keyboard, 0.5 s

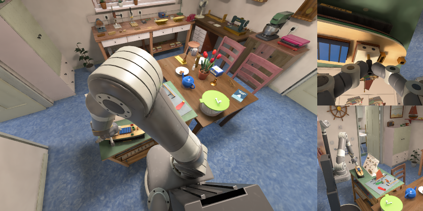R -331 721 278, -24 94 25, -90 -12 -41, 4, tips 0 -15 175, 30 102 174, 0 12 177, -30 98 176. Camera 870, 0 82 58, 100 0 0

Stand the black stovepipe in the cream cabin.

> d2 f2 k2 j3 x4
